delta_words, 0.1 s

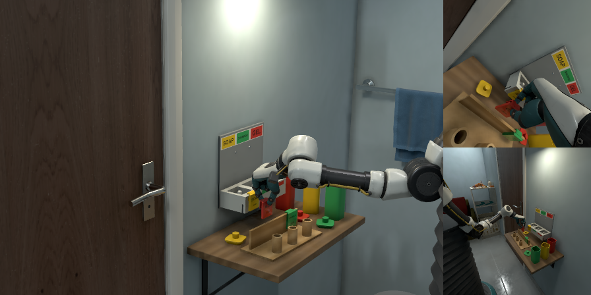R 130 625 1743, 6 94 33, -78 -16 60, 3, tips 15 35 123, 15 63 125, 7 44 68, -10 41 60, -21 40 54. Base. Camera 753, 0 26 96, 100 -1 0

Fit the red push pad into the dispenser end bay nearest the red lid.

R right 21 up 10 away 54 tipaway 0 close 3t506540477i509459475m500500497r500501497l500501498 B500500500
